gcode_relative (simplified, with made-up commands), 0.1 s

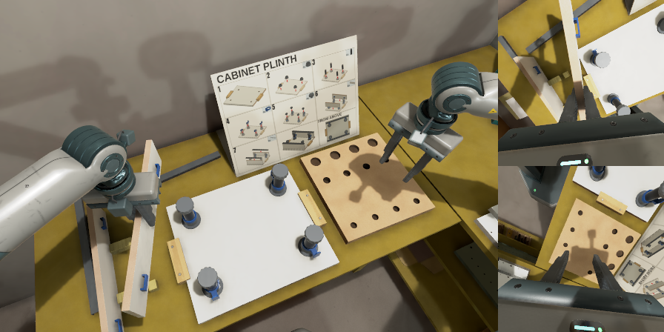R 485 -369 180, 0 0 -100, 96 29 0, 60. L 581 237 182, 0 0 -100, -31 -95 0, 14. Base. Camera 245 114 817, 50 -19 -84, -37 -93 -1

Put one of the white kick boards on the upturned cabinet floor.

T2 G91 G1 X5.0 Y-12.2 Z0.7 A0.1 B0.2 C-4.0 S0.0
